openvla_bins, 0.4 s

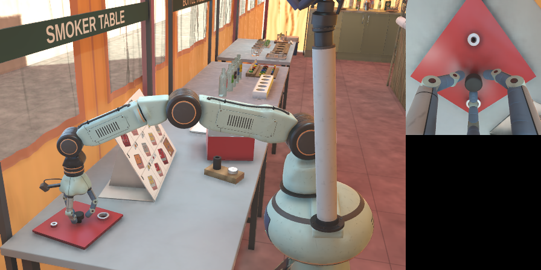R -396 254 1359, -3 93 37, 16 -36 92, 41, tips 0 -27 147, 25 15 147, -25 15 146. Base. Camera 785, 2 -93 -37

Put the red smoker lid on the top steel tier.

128 128 128 128 128 128 48 128 133 128 124 126 128 132 126 128 128 128 128
